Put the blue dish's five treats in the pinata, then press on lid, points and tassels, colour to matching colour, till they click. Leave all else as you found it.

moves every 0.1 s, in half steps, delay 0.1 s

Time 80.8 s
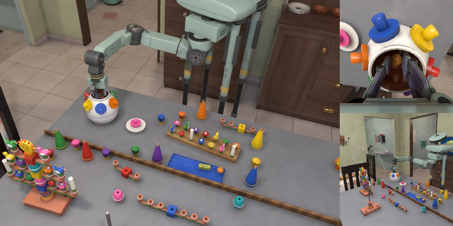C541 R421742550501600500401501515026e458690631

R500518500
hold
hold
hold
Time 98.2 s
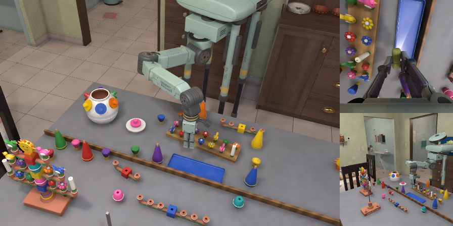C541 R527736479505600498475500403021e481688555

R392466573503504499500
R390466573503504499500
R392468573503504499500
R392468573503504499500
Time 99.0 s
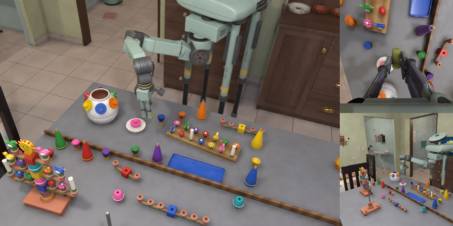C541 R481722511507600500469502405021e461681596

R390474573502504501500
R390474573e499484568
R392474573501502503500e507468563
R392476573503504503500e508474555
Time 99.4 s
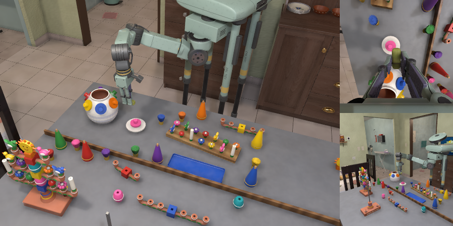C541 R457716526507600500467502406021e459680611

R392480573e505490543
R390486571501504503500
R393494570500506504500
R409512561501508509500
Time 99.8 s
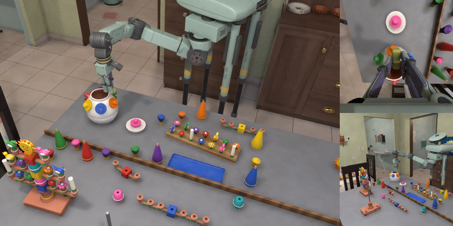C541 R433712542506600500464502407021e460677622

R433528545500508511500
R463536522501506509500
R484536507
R498522499
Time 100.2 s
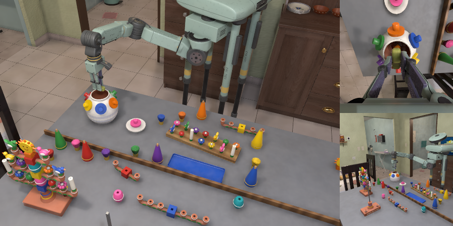C541 R421718550501600500460500408021e460680628

hold
R500500500499500502500
hold
hold
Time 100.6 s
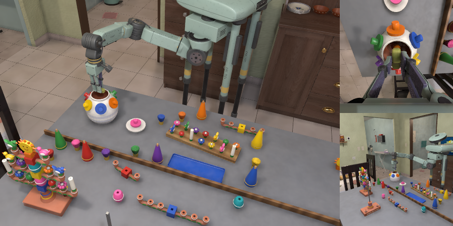C541 R421720550500600500460500408021e460681629

hold
R501516498
R501536498
R500556500501500498500
R500570500
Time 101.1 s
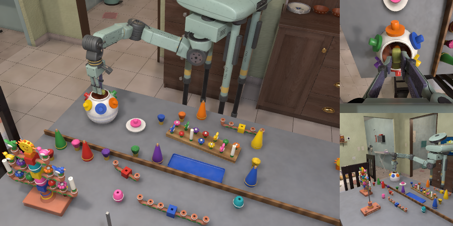C541 R421724550500600500460500408021e460683629

R500576500
R500570500
R500552500
R500536500500500500505
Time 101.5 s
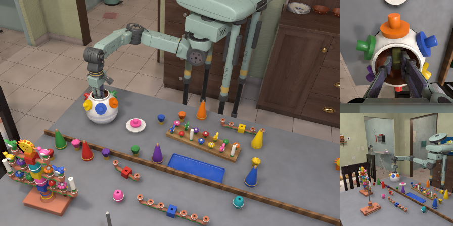C541 R421739550500600500460500408021e458690631

R500524500500500500500
hold
hold
hold
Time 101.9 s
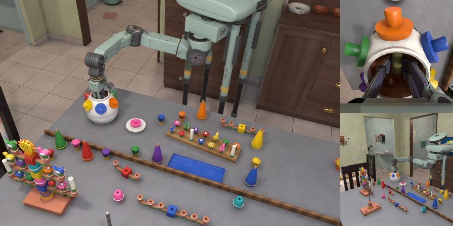C541 R421744550500600500460500408026e458693632

hold
R500480500500500500506
R500460500
R500436500
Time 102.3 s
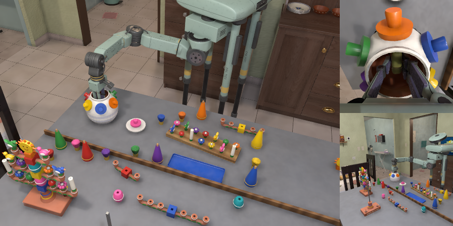C541 R421742550500600500460500408027e458692632

R500418500
R500408500
R507412498500504500540
R535444488500518500500
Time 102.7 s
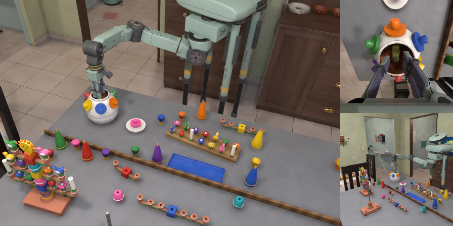C541 R421726550500600500460500408032e459684629

R568478475500534500500
R594506464500550500500
R606522460500558500500
R608536456498562499500
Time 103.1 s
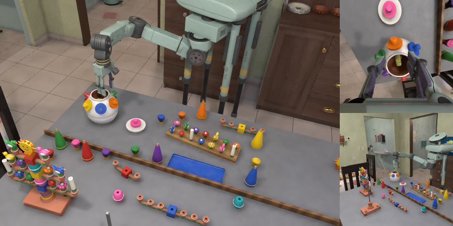C541 R434719545500600500440500420059e461678629

R605546458499566497500
R596562458499572497500
R582572461501570498500
R562574469501558498500
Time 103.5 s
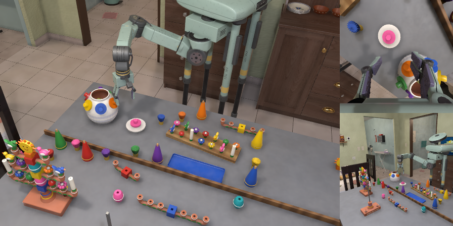C541 R456729536499600500409499458072e461676626

R538568481499540497500
R519554490498522499500
R508538497
R503520499500502500500
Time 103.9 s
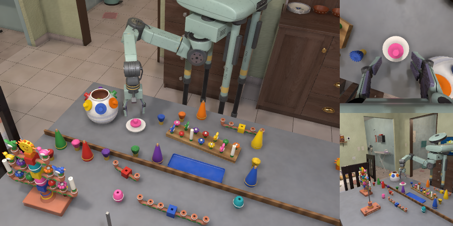C541 R465743532500600500401500489072e460678622

hold
hold
hold
hold
R498516499
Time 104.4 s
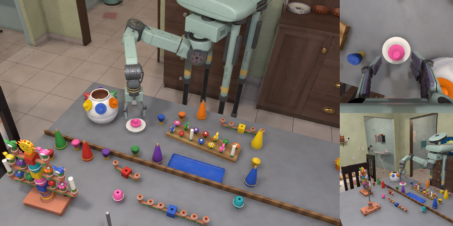C541 R466746531500600500401500489072e460679621

R498534499498500499496
R500548500
R500552500
R501546498
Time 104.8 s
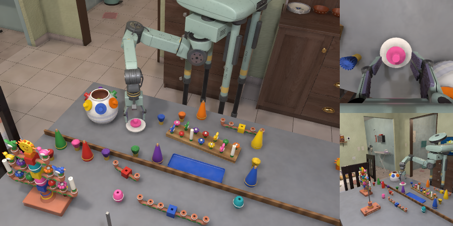C541 R465753531500600499401500490072e459682622

R500534500
R500516500
hold
hold
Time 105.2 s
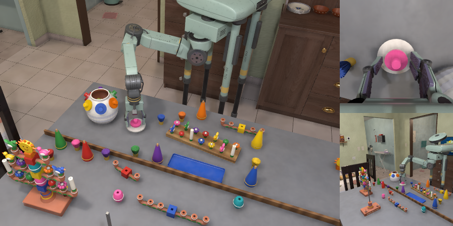C541 R465759531500600499401500489068e458686621

R500498500500500500480
hold
hold
hold
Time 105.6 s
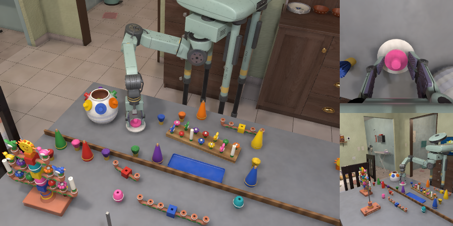C541 R465759531500600499401500489054e458686621

hold
hold
hold
hold
R499482502
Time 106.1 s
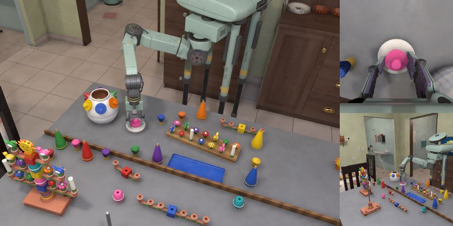C541 R465759531500600499401500489053e458686621

R499460502
R497436501501502498500
R493416502499506497500
R484396507499512497500
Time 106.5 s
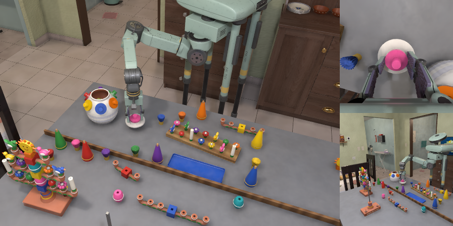C541 R465749531501600499400501491052e459682622

R475390514500514496500e510472517
R455390521500514496500e506490517
R437404529500514496500e507488516
R419422537503514499500e509480514
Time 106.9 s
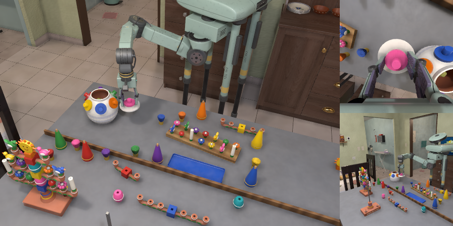C541 R457726535503600498400503501052e461676625

R406436542504512501500
R397452543503510503500
R392464545503510503500
R398480541505510504500
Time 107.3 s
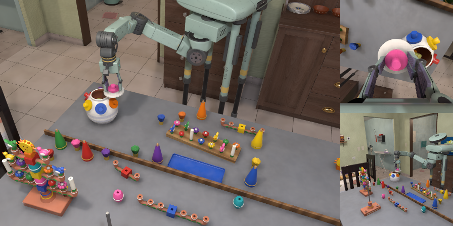C541 R437713544503600499400503509052e463673628

R410496533502508505500
R441522518502506505500
R472540506500504504500
R492544499
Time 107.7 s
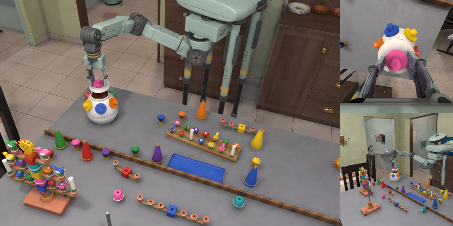C541 R421714550501600501401501515052e462673627

R497532501
R500518500
hold
hold
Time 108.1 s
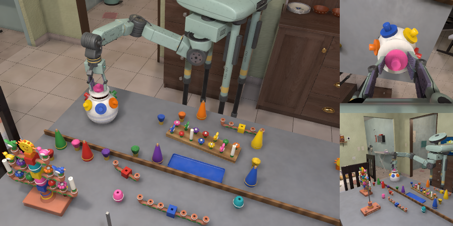C541 R421719550500600500401500515053e461676628

R500500500
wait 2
R500502500
R501506498
R501510498
R501510498
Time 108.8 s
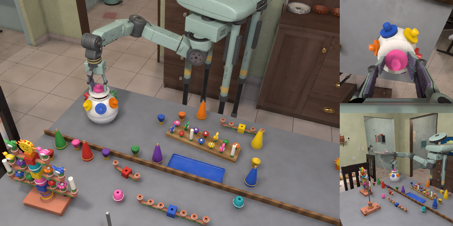C541 R421720549500600500401500515053e461676628

R500510500
R500508500
R500508500
R500506500
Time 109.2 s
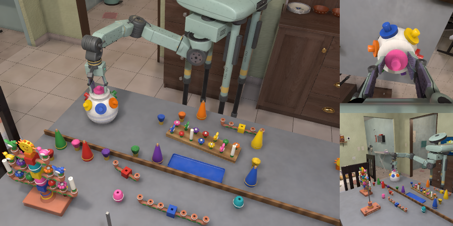C541 R421722549500600500401500515053e461677628

R500508500
R500510500
R500510500
R500516500
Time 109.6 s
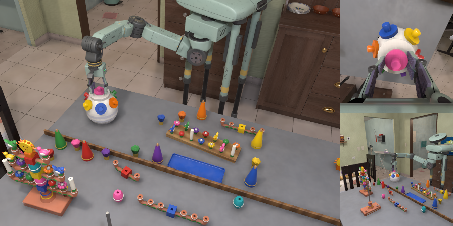C541 R421723549500600500401500515053e461678629

R500520500
R500524500
R500528500
R500530500
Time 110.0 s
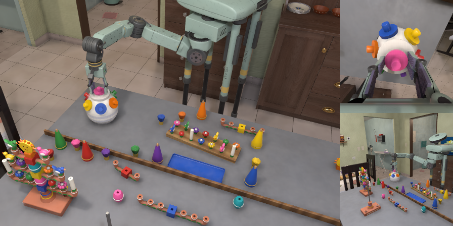C541 R421724549499600500401499515053e461678629

R500526500
R498502499500500500500
hold
hold
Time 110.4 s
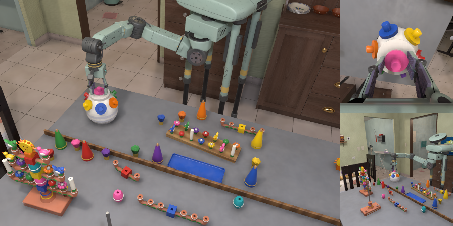C541 R421725549500600500401500515053e461679629

hold
hold
hold
R500502500500502500500
hold
hold
R500500500
R500498500
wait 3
R500498500500500500513
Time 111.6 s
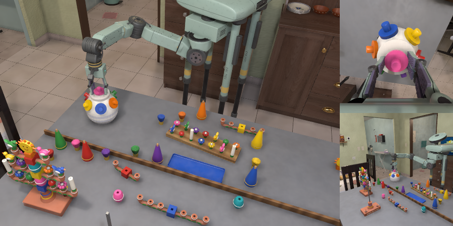C541 R421725549500600500401500515053e461679629

hold
hold
hold
hold
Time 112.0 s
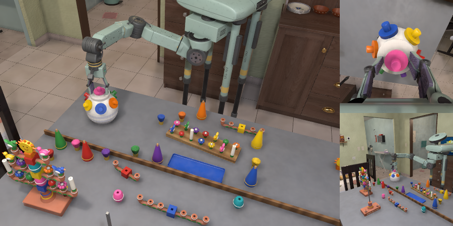C541 R421725549500600500401500515066e461679629

hold
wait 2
R500480500500500500505
R505458498
R525442491
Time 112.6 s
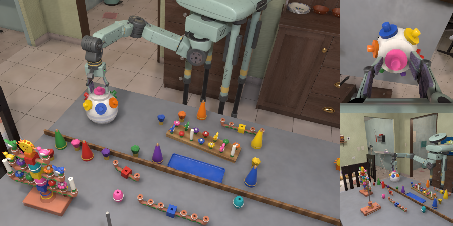C541 R421722549500600500401500515068e461678629

R550444481498500499492
R583466468494500500500
R611494458492500499500
R625508455492498499500
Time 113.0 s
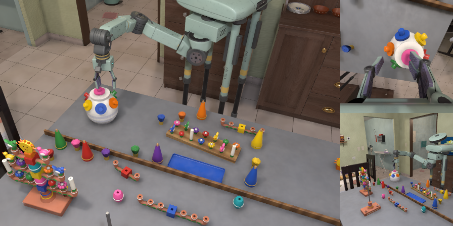C541 R434713544500600497401500515062e463672629

R629508452491498496500
R629508452491498496500
R626506453491500496500e488518476
R627504451490500498500e485522466
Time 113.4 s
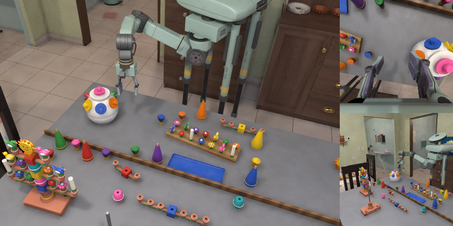C541 R461714534500600491401502514062e464671629

R627506451488500497500
R626506453488500497500e490514449
R629504452490500498500e489518435
R627506451488500497500
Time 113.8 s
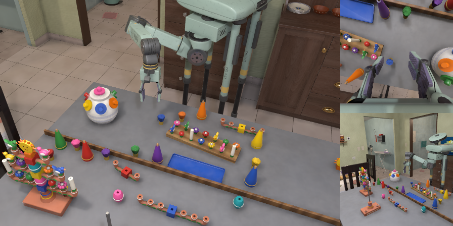C541 R489715524501599483401503514062e462674621

R624508452488500497500e502502425
R624508452488500497500e504508413
R627512451488500497500e513500408
R627514451486500499500e519508398
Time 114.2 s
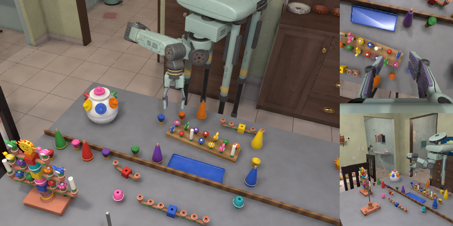C541 R516717514502597475401505514062e462674604

R624514452485502500500e526508396
R624518452484502498500e540496398
R624520452483502500500e545510391
R622524453481504499500e553512392
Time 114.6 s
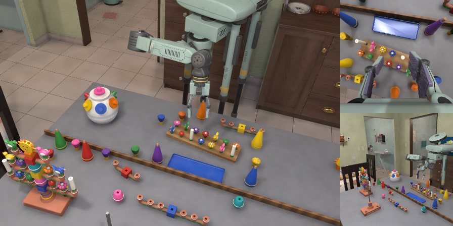C541 R543720504501594465401507515062e468674581

R622532453479504498500e565500401
R620536451477506499500e573514398
R616540451474506500500e581528399
R616548447471506502500e594520404
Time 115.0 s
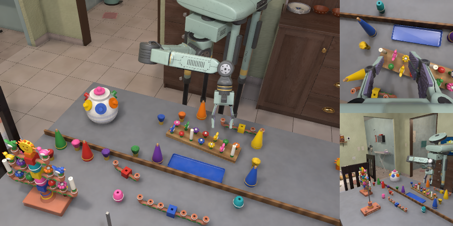C541 R569727494500587451402509517062e482676558

R613550443465504506500e605510414
R604552438460502510500
R590556435457500515500
R565556429458500520500
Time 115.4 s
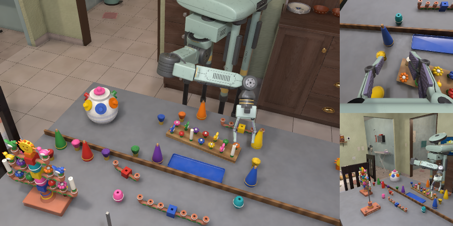C541 R593738482494572431402509517062e505680539

R536552430461498521500
R512538442475498514500
R496526460489500506500
R492512477497500503500
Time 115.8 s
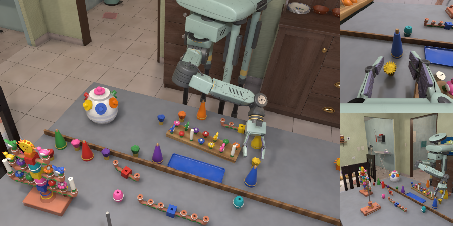C541 R600748469487554417401501516062e523685530

hold
hold
hold
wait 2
R496512483
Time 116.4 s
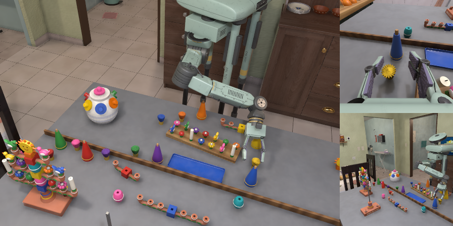C541 R600749467487553416401500515062e523686530

R492522465500500500492
R490532449
R490536444e507520494
R493530452
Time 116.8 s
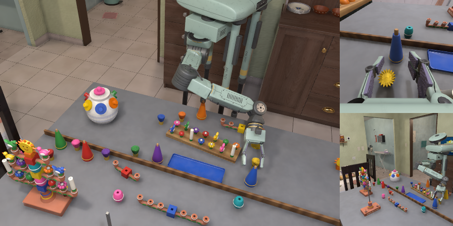C541 R598753460487553416401500516058e523690529

R494522465
R496512483
hold
R500498500
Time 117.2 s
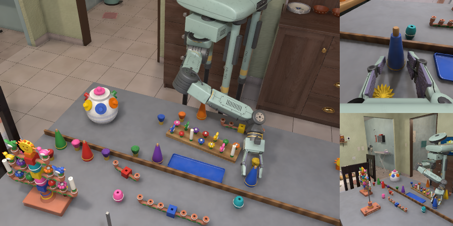C541 R597758453487553416401500516054e524693528

R502498501500500500483
hold
R500500500
hold
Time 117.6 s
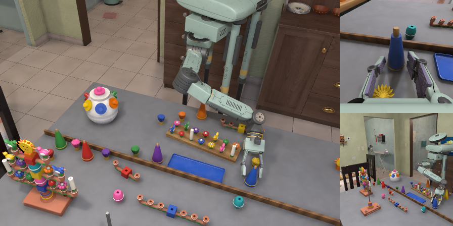C541 R597758453487553416401500516054e524693528

hold
hold
hold
hold
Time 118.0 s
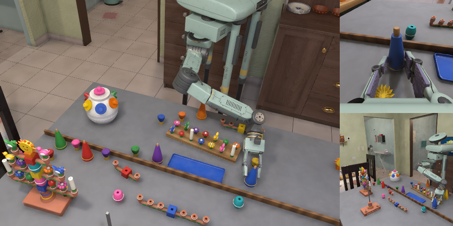C541 R597758453487553416401500516041e524693528

hold
hold
R500480500
R497460501503500499500
R480438507511498500500
